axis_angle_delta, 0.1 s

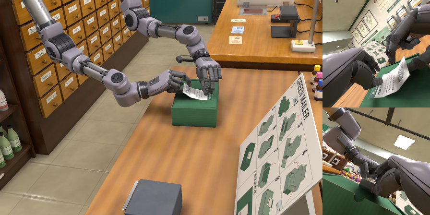R 615 18 951, 60 66 -45, 40 24 88, 18, tips 15 31 124, 22 64 125, 5 63 126, -11 40 66, -27 38 59. L 685 54 938, 44 -41 -80, -66 46 -59, 17, tips 15 -31 125, 22 -63 125, 5 -63 125, -11 -40 66, -27 -37 60. Base. Camera 1309 -858 1504, -59 63 -49, 75 66 -6

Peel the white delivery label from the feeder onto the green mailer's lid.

right position: -0.1 0.0 0.0; thumb: -0.1 0.0 0.0; index: 0.0 0.0 0.0; middle: 0.0 0.0 0.0; ring: 0.0 0.0 0.0; little: 0.0 0.0 0.0
left position: -0.3 0.2 -0.7; rotation: 0.83 0.53 -0.17 0.5; gripper: 3.5; thumb: -0.4 1.8 0.2; index: 0.0 0.0 0.0; middle: 0.0 0.0 -0.1; ring: 0.0 0.0 -0.1; little: 0.0 0.0 -0.1
base: 0.0 0.0 0.0
